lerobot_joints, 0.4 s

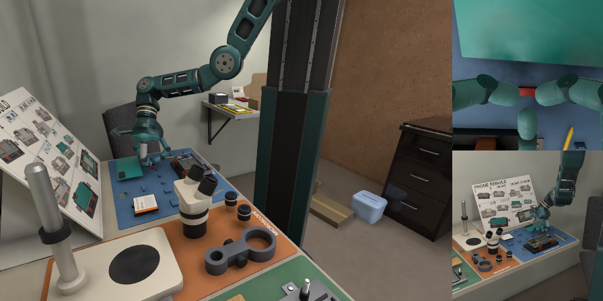R joints 69 22 56 39 -87 75, 289 -346 819, 0 0 -100, -86 -51 0, 17, tips 0 -17 136, 15 8 136, -15 8 136. Torso joints 807. Base. Camera 769 213 1160, -80 -46 -38, -50 86 2
{"j1.pos": 68.8, "j2.pos": 21.8, "j3.pos": 56.5, "j4.pos": 39.4, "j5.pos": -86.7, "j6.pos": 75.3, "grip.pos": 12, "thumb_x.pos": 0.0, "thumb_y.pos": -17.1, "thumb_z.pos": 136.3, "index_x.pos": 14.7, "index_y.pos": 8.5, "index_z.pos": 136.5, "middle_x.pos": -14.5, "middle_y.pos": 8.4, "middle_z.pos": 136.5, "t1.pos": 806.9, "forward.pos": 0.0, "left.pos": 0.0, "turn_left.pos": 0.0}

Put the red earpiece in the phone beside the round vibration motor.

{"j1.pos": 68.6, "j2.pos": 22.6, "j3.pos": 52.9, "j4.pos": 39.8, "j5.pos": -84.7, "j6.pos": 74.4, "grip.pos": 12, "thumb_x.pos": 0.0, "thumb_y.pos": -17.3, "thumb_z.pos": 136.5, "index_x.pos": 14.3, "index_y.pos": 8.1, "index_z.pos": 136.3, "middle_x.pos": -14.3, "middle_y.pos": 8.1, "middle_z.pos": 136.3, "t1.pos": 806.9, "forward.pos": 0.0, "left.pos": 0.0, "turn_left.pos": 0.0}
